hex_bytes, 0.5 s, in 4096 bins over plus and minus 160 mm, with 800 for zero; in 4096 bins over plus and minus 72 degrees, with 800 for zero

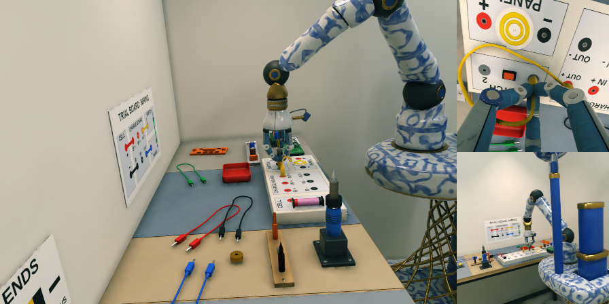R 127 360 1017, 0 100 0, -32 0 -95, 1, tips 0 -8 145, 8 5 145, -7 4 146. Base. Camera 1234, -3 31 95, 100 8 0

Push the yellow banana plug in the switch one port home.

7FF8017FC800800800C578006A785794F8C08796A98C8885800800800
